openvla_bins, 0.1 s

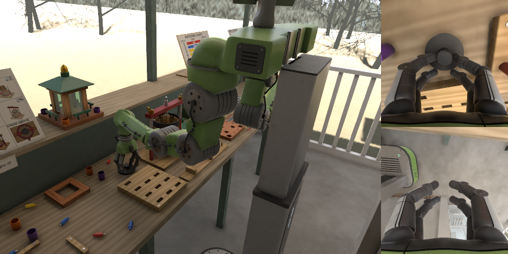R 432 15 1529, -4 89 45, 46 -38 80, 19, tips 19 -18 146, 18 17 146, -18 18 147, -18 -17 147. L -298 190 1292, -4 89 44, 75 -27 61, 29, tips 19 22 147, 18 -23 147, -18 -22 146, -18 21 146. Base. Camera 785, 5 -90 -44

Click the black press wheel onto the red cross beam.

128 128 128 128 128 128 38 128 128 128 128 128 128 128 128 128 128 128 128 128 128 128 128 128 128 62 128 128 128 128 128 128 128 129 128 128 127 128 128 128 128
